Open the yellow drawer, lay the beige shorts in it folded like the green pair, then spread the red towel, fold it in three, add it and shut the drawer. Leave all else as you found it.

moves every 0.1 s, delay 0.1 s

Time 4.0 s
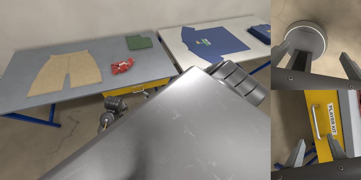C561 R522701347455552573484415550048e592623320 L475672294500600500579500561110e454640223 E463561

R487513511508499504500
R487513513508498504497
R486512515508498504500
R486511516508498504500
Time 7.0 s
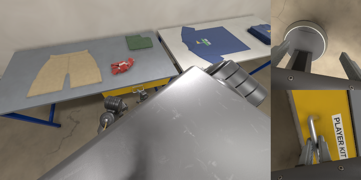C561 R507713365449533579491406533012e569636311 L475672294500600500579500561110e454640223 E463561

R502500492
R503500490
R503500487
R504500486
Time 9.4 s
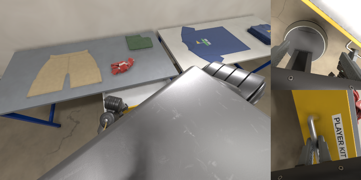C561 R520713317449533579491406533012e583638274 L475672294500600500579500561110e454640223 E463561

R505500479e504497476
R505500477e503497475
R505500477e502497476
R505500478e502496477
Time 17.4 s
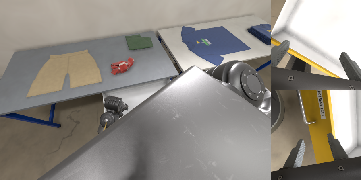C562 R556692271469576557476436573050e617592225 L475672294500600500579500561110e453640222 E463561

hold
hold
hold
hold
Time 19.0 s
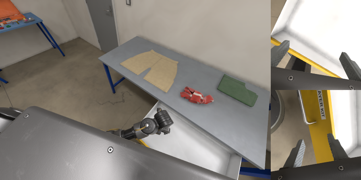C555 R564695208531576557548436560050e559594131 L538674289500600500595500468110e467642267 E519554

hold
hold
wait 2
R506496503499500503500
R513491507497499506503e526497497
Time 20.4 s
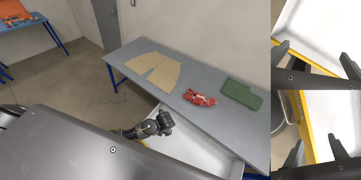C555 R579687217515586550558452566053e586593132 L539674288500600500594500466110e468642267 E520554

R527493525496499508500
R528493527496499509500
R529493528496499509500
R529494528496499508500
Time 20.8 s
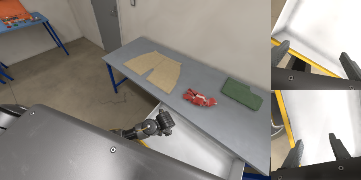C555 R589684227504589545562462568056e612592143 L539673288500600500594500467110e468642267 E520554

R527493527496499508500
R524492525496499509500
R520492523496499509500
R516491523496499508500
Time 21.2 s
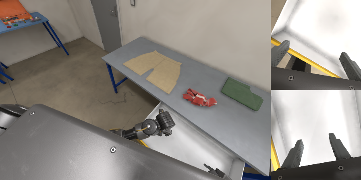C555 R600681239493591540565473571056e638585163 L539674288500600500594500467110e467642267 E520554

R512491525496499507500
R509491526497499507500
R506490528497499507500
R503490529497499507500
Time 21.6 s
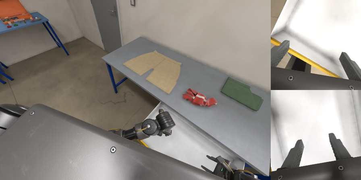C555 R606677249484592536566484573056e646583176 L539674288500600500594500467110e468642267 E520554

R499490531497499507500
R496490530496499507500
R493489531496499507500
R492489529497499506500
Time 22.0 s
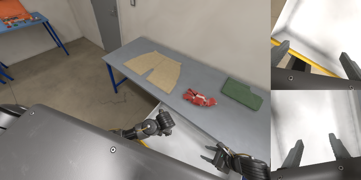C555 R606673261474591531567494574056e648589186 L539674288500600500594500467110e468642267 E520554

R494493519498499504500
hold
hold
hold
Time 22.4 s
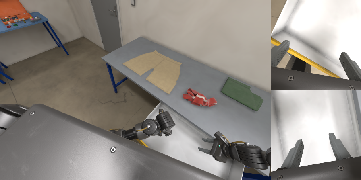C555 R604670269468591528566500575056e647595193 L539674288500600500594500467110e468642267 E520554

hold
hold
B500500505
B500500513
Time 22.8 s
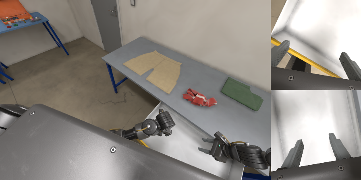C555 R604670269468591528566500575056e647595194 L539674288500600500594500467110e468642267 E520554

B500500522
B500500531
L499500501 B500500540
R499500502 B500500548
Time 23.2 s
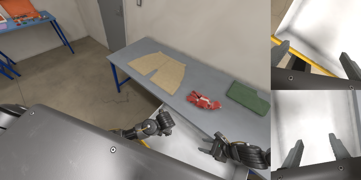C555 R604670269468591528566500575056e647595194 L539674288500600500594500467110e467642267 E520554

B500500555
B500500562
L499500500 B500500568
B500500572
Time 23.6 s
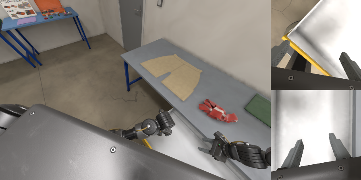C555 R604671269468591528566500575056e647595194 L539674288500600500594500467110e467642267 E520554

B500500577
B500500580
B500500582
B500500582
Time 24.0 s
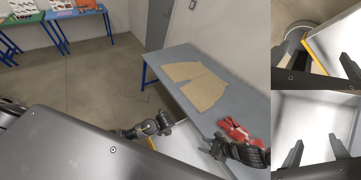C555 R604671269468591528566500575056e647595194 L539674288500600500594500467110e467642267 E520554

B500500582
B500500581
B500500579
B500500576
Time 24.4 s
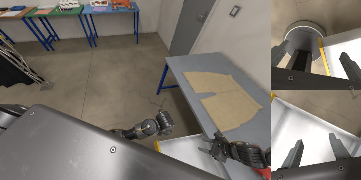C555 R604670269468591528566500575056e647595194 L539674288500600500594500467110e467642267 E520554

B500500571
B500500565
B500500561
B500500553
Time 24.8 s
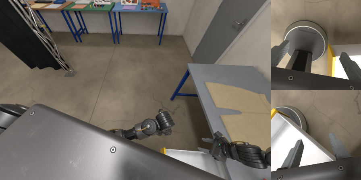C555 R604670269468591528566500575056e647595194 L539674288500600500594500467110e467642267 E520554

B500500546
B500500537
B500500529
R500499499 B500500520
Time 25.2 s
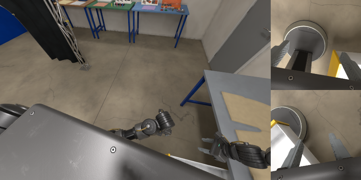C555 R604670269468591528566500575056e647595194 L539674288500600500594500467110e467642267 E520554

B500500510
R501500499 L501500499 B502500503
B509500500
B520500499
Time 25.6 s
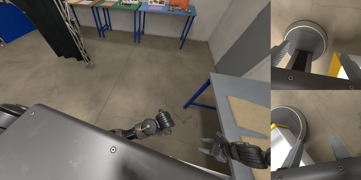C555 R604670269468591528566500575056e648595194 L539674288500600500594500467110e468642267 E520554

B530500499
B539500500
B547500500
B554500500
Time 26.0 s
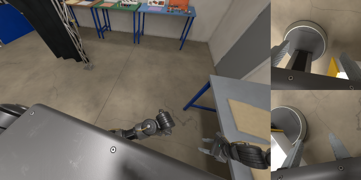C555 R604670269468591528566500575056e648595194 L539674288500600500594500466110e468642268 E520554

B561500500
B564500500
B567500499
L500500501 B568500499
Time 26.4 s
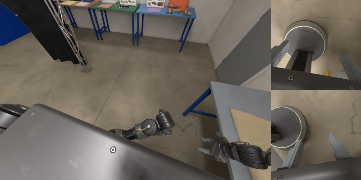C555 R604670269468591528566500575056e647595194 L539674288500600500594500466110e468642268 E520554

B568500500
B566500500
B563500500
B558500500
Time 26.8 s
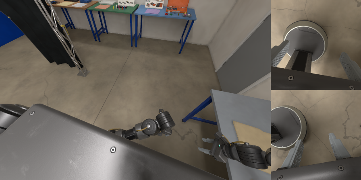C555 R604670269468591528566500575056e647595194 L539674288500600500594500467110e468642267 E520554

B551500500
B543500500
B534500500
B524500500
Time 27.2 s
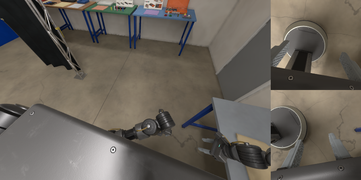C555 R604671269468591528566500575056e647595193 L539674287500600500594500467110e467642266 E520554

B514500500
B505500499
B503500495
R499499498 B506500489
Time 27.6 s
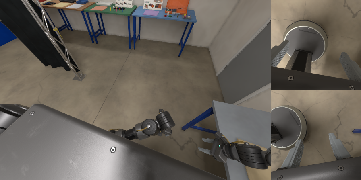C555 R604671269468591528566500575056e647595193 L539674287500600500594500467110e467642266 E520554

B511500482
B516500475
B521499469
R501500500 B524499463
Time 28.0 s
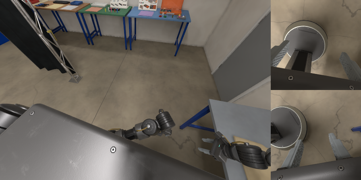C555 R604670269468591528566500575056e648595194 L539674288500600500594500466110e468642267 E520554

B528499457
B532499452
R500500500500501500500 L501500500 B535498446
B538498441
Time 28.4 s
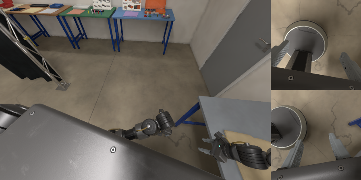C555 R604670269468591528566500575056e648595194 L539673288500600500594500466110e468642268 E520554

B541497437
B545497433
B546497430
B549497427
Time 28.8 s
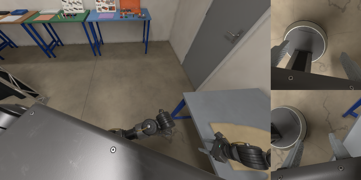C555 R604670269469591528567500574056e648594193 L539673288500600500594500466110e468642267 E520554

B552496421
B552496420
R501501499 B554496418
B555496418
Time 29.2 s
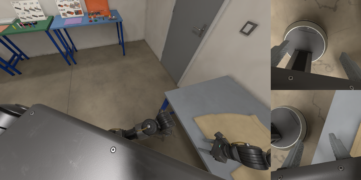C555 R604670268469591528567500574056e648594193 L539673288500600500594500466110e468642267 E520554

B556495415
B555495415
B556495416
B555495418
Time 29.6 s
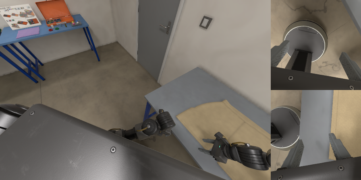C555 R604670268469591528567500574056e648594193 L539673288500600500594500466110e468642267 E520554

B554495418
B554495419
B553495422
B550496425
